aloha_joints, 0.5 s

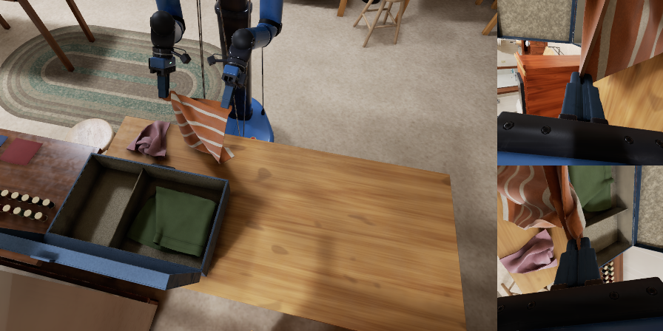R joints -24 13 121 -13 -100 107, 548 -63 386, 57 1 -82, 82 2 57, 5. L joints -8 -7 130 -3 -64 93, 546 164 385, 86 -7 -51, -51 4 -86, 3. Torso joints 841. Base. Camera 1170 414 1170, -46 -13 -88, -25 97 -1
[-0.133, -0.131, 2.269, -0.052, -1.108, 1.619, 0.03, -0.417, 0.218, 2.106, -0.229, -1.748, 1.859, 0.05, 0.841, 0.000, 0.000, 0.000]

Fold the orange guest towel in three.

[-0.140, -0.011, 2.306, -0.113, -1.234, 1.660, 0.00, -0.415, 0.235, 2.183, -0.295, -1.654, 1.839, 0.00, 0.841, 0.000, 0.000, 0.000]
